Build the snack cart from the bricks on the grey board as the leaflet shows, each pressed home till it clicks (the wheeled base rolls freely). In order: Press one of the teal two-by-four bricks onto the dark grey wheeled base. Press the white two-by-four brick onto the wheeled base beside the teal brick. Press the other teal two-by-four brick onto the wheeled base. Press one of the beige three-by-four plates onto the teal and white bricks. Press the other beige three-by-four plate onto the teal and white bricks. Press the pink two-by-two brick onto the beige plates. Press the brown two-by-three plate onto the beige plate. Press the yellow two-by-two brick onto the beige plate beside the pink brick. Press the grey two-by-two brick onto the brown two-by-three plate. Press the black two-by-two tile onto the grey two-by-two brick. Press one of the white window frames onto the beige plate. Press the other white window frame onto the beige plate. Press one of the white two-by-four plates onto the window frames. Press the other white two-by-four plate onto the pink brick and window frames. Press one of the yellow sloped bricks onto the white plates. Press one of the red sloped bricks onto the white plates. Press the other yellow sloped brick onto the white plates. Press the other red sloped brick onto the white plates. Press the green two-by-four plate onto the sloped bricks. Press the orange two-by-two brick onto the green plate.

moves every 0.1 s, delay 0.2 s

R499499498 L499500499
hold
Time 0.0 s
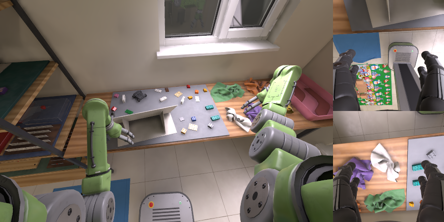C552 R637651372500600500400500494126t518426647i518574647m482574647r482426647e593597309 L437651318500600500600500506126t518574647i518426647m482426647r482574647e448613246

R499498499
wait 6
L499501499t500499500i500501500m500501500r500499500
L499507499t500494500i500506500m500506500r500494500
L501514499500502500500t500488500i500512500m500512500r500488500
L506523499500514500500t500489500i500512500m500512500r500488500
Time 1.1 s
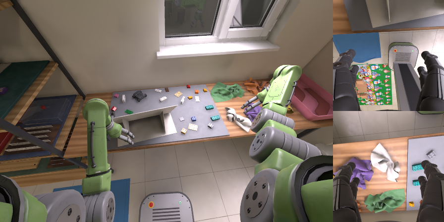C552 R637651372500600500400500494126t518426647i518574647m482574647r482426647e593597309 L437651318500600500600500506126t518573647i518427647m482427647r482573647e448614246

L512528499500527500500t500491500i500511500m500511500r500489500
L517527498500535500500t500494500i500511500m500511500r500489500e502515494
L520522498501539499500t500495500i500511500m500511500r500489500
L522516499501541499500t500495500i500511500m500511500r500489500
L523513499500541499500t500493499i500511497m500511497r500489497
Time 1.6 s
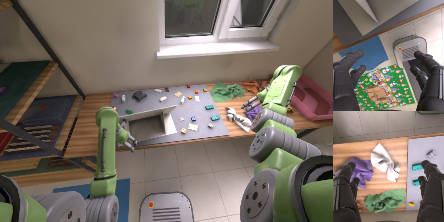C552 R637651372500600500400500494126t518426647i518574647m482574647r482426647e593597309 L444665318500600500591500459095t518557647i518447647m482447647r482553647e449623244

L522511499500540500500t500492500i500511493m500511493r500489493
L522510499500540500500t500491500i500512488m500512488r500488488
Re500499501 L522509498500541499500t500491498i500512487m500512487r500488487e501513503
L523509499500541499500t500491494i500511490m500511490r500489490
L524510499500540499500t500491491i500511495m500511495r500489495
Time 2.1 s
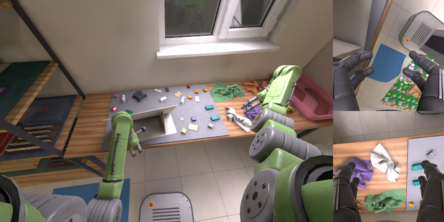C552 R637651372500600500400500494126t518426647i518574647m482574647r482426647e593597309 L455671318499600500546500411067t518547647i518464638m482464638r482536638e450627244

L525510499500540500500t500490487i500510498m500510498r500490498
L526511498500540500500t500489490i500505500m500505500r500495500
L528512498500539499500t500491493i500505500m500505500r500495500
L530512499500532499500t500493497
L530511499500523499500t500493499i500503500m500503500r500497500
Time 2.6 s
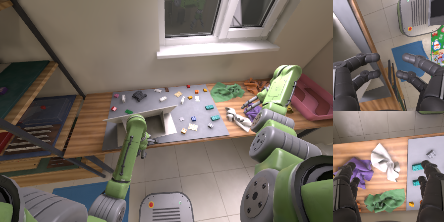C552 R637651372500600500400500494126t518426647i518574647m482574647r482426647e593597309 L470677318499600500467500406035t518529632i518477631m482477631r482523631e451634246

L523509499500513499500t500494500
L514506499t500495500
L506503499t500499500i500503499m500503499r500497499e502504503
Lt500495497i500510495m500510495r500490495e501503502
Lt500499499i500502499m500502499r500498499
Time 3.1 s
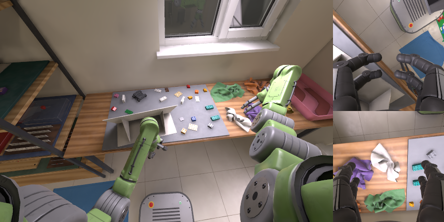C552 R637651372500600500400500494126t518426647i518574647m482574647r482426647e593597309 L481681318500600500447500415024t518521631i518480631m482480631r482520631e453635248

L499499499t500499500i500497501m500497501r500503501
Lt500501502
hold
L499499498
hold
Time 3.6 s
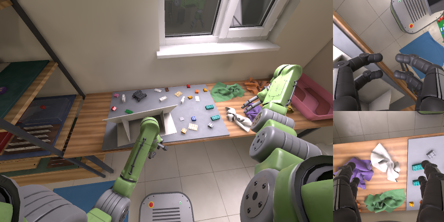C552 R637650372500600500400500494126t518426647i518574647m482574647r482426647e593597309 L481681318500600500447500415022t518519630i518481630m482481630r482519630e453636248

hold
hold
R498496498e500496500 L498497499e501499502
R498490498e500489500 L499490499e501492502
R499481498e500482500 L499482499e501484502
R499476498e500479501 L499478499e501480502
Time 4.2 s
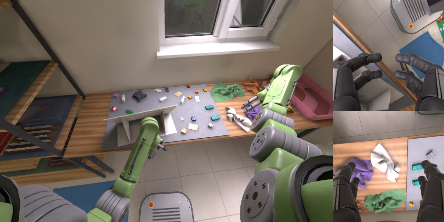C552 R637650372500600500400500494126t518426647i518574647m482574647r482426647e593598309 L481681318500600500447500415023t518519631i518480630m482480630r482519630e453636248

R499477498e500479501 L499479499e501480502
R498483498e500481500 L499484499e501482501
Re500487500 L499492499e500489501
hold
hold
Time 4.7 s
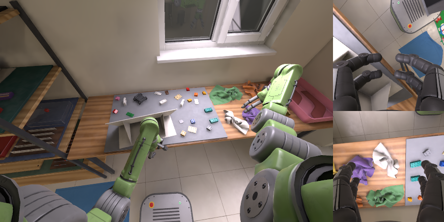C552 R637650372500600500400500494126t518426647i518574647m482574647r482426647e593598309 L481681318500600500447500415023t518519631i518480630m482480630r482519630e453637248

R499497499
hold
L499499498
B501497500
B504491501
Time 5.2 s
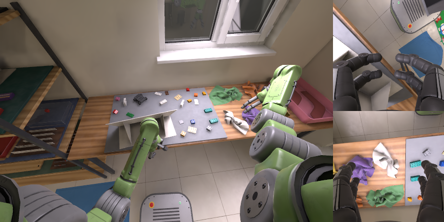C552 R637651372500600500400500494126t518426647i518574647m482574647r482426647e593597309 L481681318500600500447500415023t518519631i518480630m482480630r482519630e453636248

B507485501
B510479502
B512472502
B515466503
B517461503
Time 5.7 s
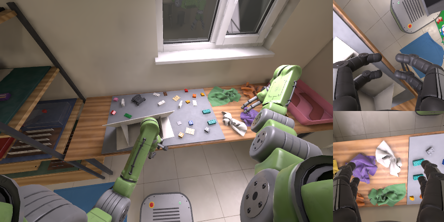C552 R637650372500600500400500494126t518426647i518574647m482574647r482426647e593597309 L482681318501600500447500415023t518519631i518480630m482480630r482519630e453636248

B520457504
B521453504
B523449504
B524446504
B526443505
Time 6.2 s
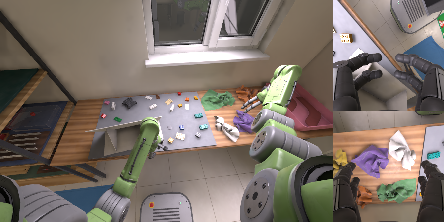C552 R637650372500600500400500494126t518426647i518574647m482574647r482426647e591597308 L481681318500600500447500415023t518519631i518480630m482480630r482519630e451636247

B527441505
B527440505
B527440505
B527440505
B527441505
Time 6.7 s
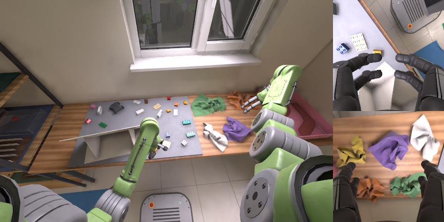C552 R637651372500600500400500494126t518426647i518574647m482574647r482426647e590597307 L481681318500600500447500415023t518519631i518480630m482480630r482519630e450636246

B526442505
B525444505
B524447505
B522451504
B520454503
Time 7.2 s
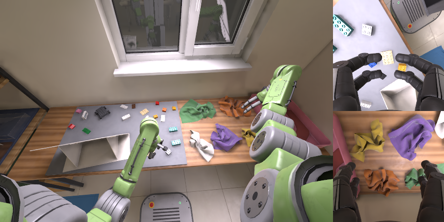C552 R637651372500600500400500494126t518426647i518574647m482574647r482426647e590597307 L481681318500600500447500415023t518519631i518480630m482480630r482519630e450636246

B518459503
B517464503
B514470503
B511475502
B508481502
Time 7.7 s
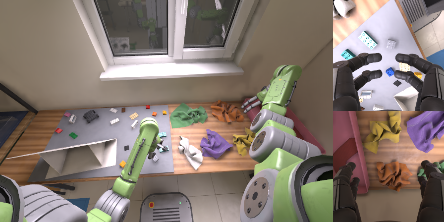C552 R636651372500600500400500494126t518426647i518574647m482574647r482426647e590598308 L480681317500600500447500415023t518519631i518480630m482480630r482519630e450636247

B506488501
B503494501
hold
hold
hold
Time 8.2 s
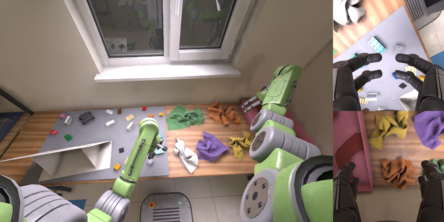C552 R636651372500600500400500494126t518426647i518574647m482574647r482426647e592598308 L480681317500600500447500415023t518519631i518480630m482480630r482519630e452636247

hold
hold
hold
hold
hold
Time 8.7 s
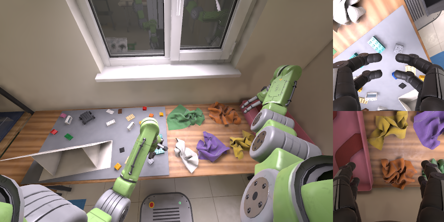C552 R637651372500600500400500494126t518426647i518574647m482574647r482426647e593597309 L481681318500600500447500415023t518519631i518480630m482480630r482519630e453636248

hold
L500505501500497500500
L502511504500492500500
L505521507500483500500
L506528511501474500500
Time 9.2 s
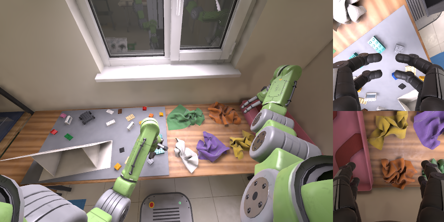C552 R637650372500600500400500494126t518426647i518574647m482574647r482426647e593597309 L481682318500600500450500413023t518519631i518480630m482480630r482519630e453636248

L507533512501468500500
L507533512501466500500
L506531511501469499500
L505527510501474499500
L503519507501482500500
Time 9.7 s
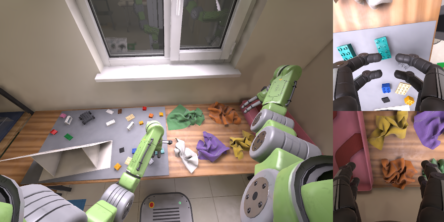C552 R637651372500600500400500494126t518426647i518574647m482574647r482426647e593597309 L485698324499600499498499400023t518519631i518480630m482480630r482519630e455638253

L502512504501490500500
L501505502
hold
hold
hold
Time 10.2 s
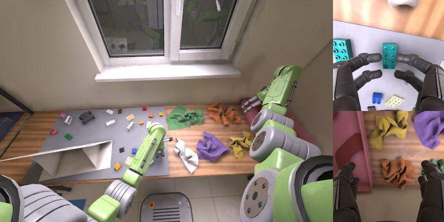C552 R637651372500600500400500494126t518426647i518574647m482574647r482426647e593597309 L487706328500600500521500402023t518519631i518480630m482480630r482519630e456639256

L500506498
L500512497
L500513497500499500500
L500510498
L500507499
L499504499
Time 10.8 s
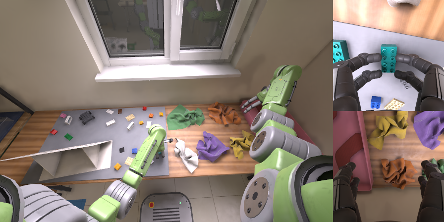C552 R637651372500600500400500494126t518426647i518574647m482574647r482426647e593597309 L487710327500600500521500402023t518519631i518480630m482480630r482519630e456640256

L499502499
hold
hold
Lt500494500i500505500m500505500r500495500
L498501499
hold
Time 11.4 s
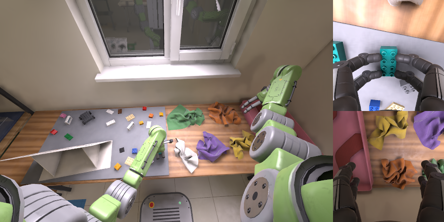C552 R637651372500600500400500494126t518426647i518574647m482574647r482426647e593597309 L487712327500600500522500402023t518519630i518480630m482480630r482519630e457640256

L498501499t500500499i500501499m500501499r500499499
Lt500498497i500505497m500505497r500496497
Lt500495497i500508496m500508496r500493496
Lt500494497i500509496m500509496r500491496
hold
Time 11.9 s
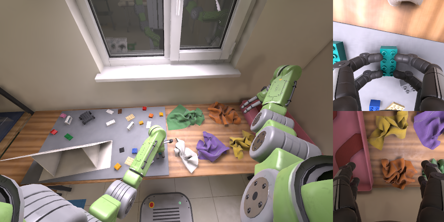C552 R637651372500600500400500494126t518426647i518574647m482574647r482426647e592597309 L487712327500600500522500402019t518518631i518482631m482482631r482517630e456640257

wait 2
L498500499
L498499499
L498495499
L499490499
L500486499
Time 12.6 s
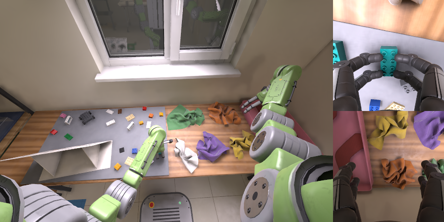C552 R637651372500600500400500494126t518426647i518574647m482574647r482426647e592597309 L486712327500600500522500402019t518518631i518482631m482482631r482517630e456640256

L500485499
L500489499
L499494500
L499498499
hold
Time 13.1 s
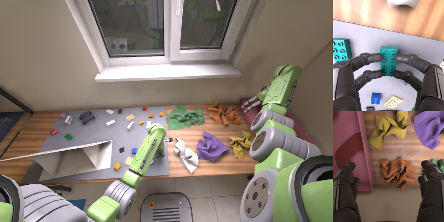C552 R637651372500600500400500494126t518426647i518574647m482574647r482426647e593597309 L487706327500600500522500402019t518518631i518482631m482482631r482517631e456639256

hold
L495496503
L489491508
L479483515501496500500
L469479521501491500500
L460481526500485500500
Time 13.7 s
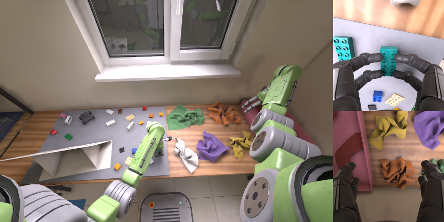C552 R637651372500600500400500494126t518426647i518574647m482574647r482426647e593597309 L485704329500600500522500402019t518518631i518482631m482482631r482517631e456639257

L454484528500481500500
L451482530500479500500e492493525
L451478532501477500500e491491529
L452477533501478501500e489487532
L455479532501481501500e488484533
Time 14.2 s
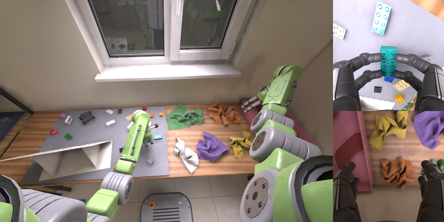C552 R637650372500600500400500494126t518426647i518574647m482574647r482426647e593597309 L464694342501600500547500412019t518518631i518482631m482482631r482517631e453635265

L461483528500486501500e488485531
L468486523500492501500e489488526
L478490516
L486494509501499500500
L493497503
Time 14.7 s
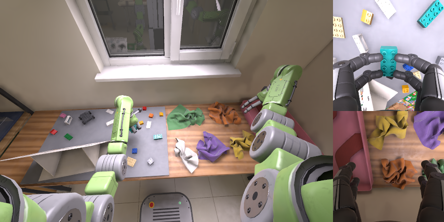C552 R637650372500600500400500494126t518426647i518574647m482574647r482426647e593597309 L443684358500600500571500430019t518518631i518482631m482482631r482517631e447628281

hold
hold
L500499499
hold
hold
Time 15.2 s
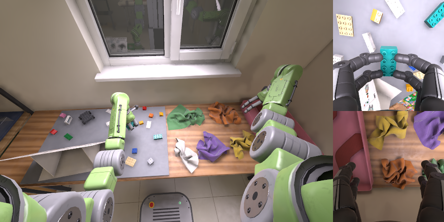C552 R637650372500600500400500494126t518426647i518574647m482574647r482426647e593597309 L439683361500600501572501431019t518518631i518482631m482482631r482517631e445626283

B501502500
B503508500
B507517500
B510527500
B514536500
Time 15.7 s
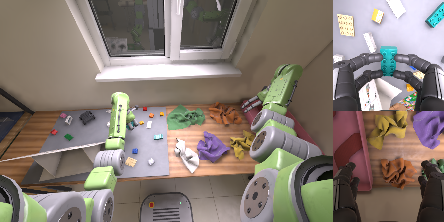C552 R636650372499600500400499494126t518426647i518574647m482574647r482426647e592597309 L438682361500600501572501431019t518518631i518482631m482482631r482517631e445626283

B517544500
B520551501
B521556501
B523560500
B525563500
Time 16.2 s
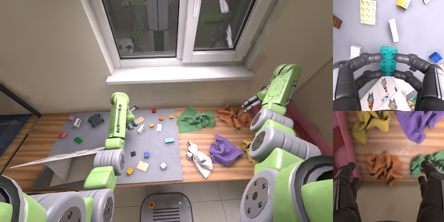C552 R636650372500600500400500494126t518426647i518574647m482574647r482426647e595597308 L438683361500600501572501431019t518518631i518482631m482482631r482517631e448626283

B525566500
B525566500
B525565500
B525562501
B523559501
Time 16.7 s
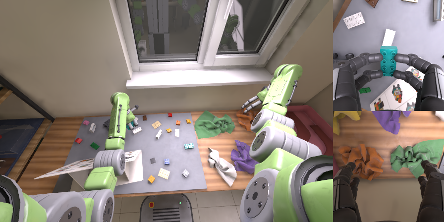C552 R637650372500600500400500494126t518426647i518574647m482574647r482426647e596597307 L439683361500600501572501431019t518518631i518482631m482482631r482517631e449626282

B521554500
B518548500
B515540500
B512533501
B509524500
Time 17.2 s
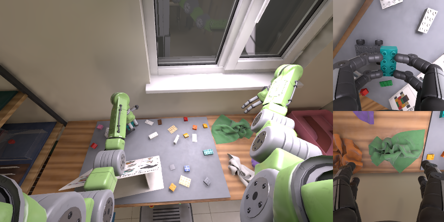C552 R638650371500600500400500494126t518426647i518574647m482574647r482426647e597597307 L440683361500600501572501431019t518518631i518482631m482482631r482517631e449626282

B506515500
hold
hold
hold
hold
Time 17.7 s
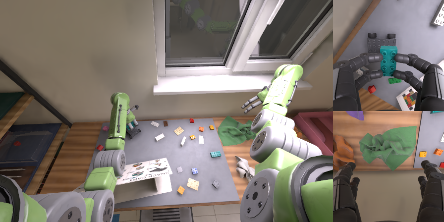C552 R638650371500600500400500494126t518426647i518574647m482574647r482426647e594597308 L440683361500600501572500431019t518518631i518482631m482482631r482517631e447626283

hold
hold
hold
hold
hold
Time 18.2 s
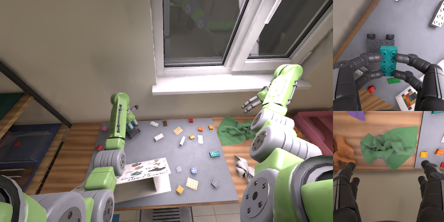C552 R637650372500600500400500494126t518426647i518574647m482574647r482426647e593597309 L439683361500600501572501431019t518518631i518482631m482482631r482517631e445626283

hold
L500500498
L499508499
L498519499t500495498r500491495
L498531499
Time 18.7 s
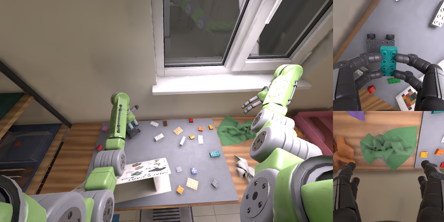C552 R637650372500600500400500494126t518426647i518574647m482574647r482426647e593597309 L439684361500600501572501431019t518518631i518482631m482482631r482517631e445626283

L499538499
L500533498
L500521498
L500510498
hold
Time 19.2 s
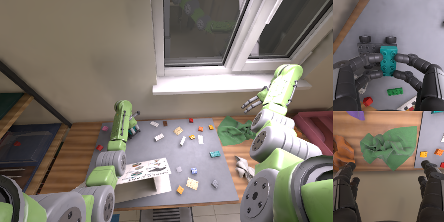C552 R637650372500600500400500494126t518426647i518574647m482574647r482426647e593597308 L439700361500600501572500431019t518518631i518482631m482482631r482517630e446630283

hold
hold
L499500498
L499500497500500499500
L499500496
hold
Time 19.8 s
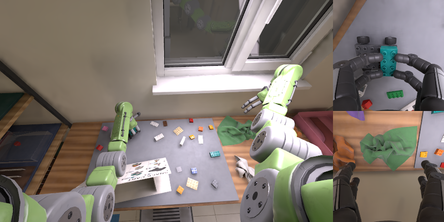C552 R637650372500600500400500494126t518426647i518574647m482574647r482426647e593597309 L439701361500600501572501431019t518518631i518482631m482482631r482517630e446630283

L499501498
L499502499
L500503499
L500502499
L499502498
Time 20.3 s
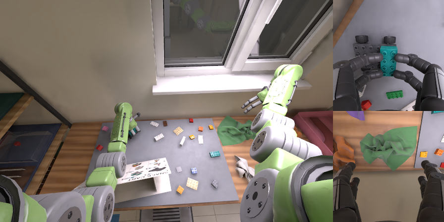C552 R637650372500600500400500494126t518426647i518574647m482574647r482426647e593597309 L439701360501600501572500431019t518518631i518482631m482482631r482517630e445630283

L499503498
L499505498499500499500
L499507497498500498500
L499510496498500498500
L499513496
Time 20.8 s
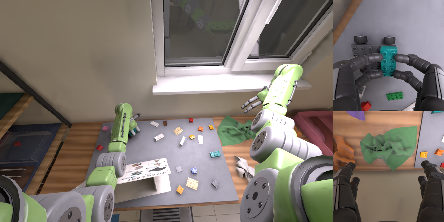C552 R637650372500600500400500494126t518426647i518574647m482574647r482426647e593597309 L439702360501600501572500431019t518518631i518482631m482482630r482517630e445630283

L499516495
L499516495
L500516494
L500515494
L500511495
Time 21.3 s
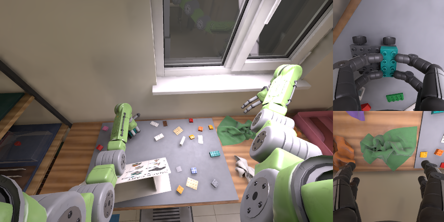C552 R637650372500600500400500494126t518426647i518574647m482574647r482426647e592597310 L438704361502600501572499431020t518518630i518482630m482482629r482518629e444630285

L499507496
L499503497499501500500
L499500497500500501500
L500499497501500501500
hold
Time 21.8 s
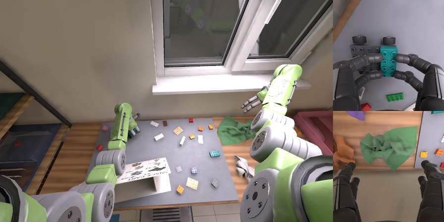C552 R637650372500600500400500494126t518426647i518574647m482574647r482426647e593597309 L439703361502600500572498430019t518518630i518483630m482482629r482518630e445630285

hold
hold
hold
hold
Lt500497498i500505498m500505498r500495498
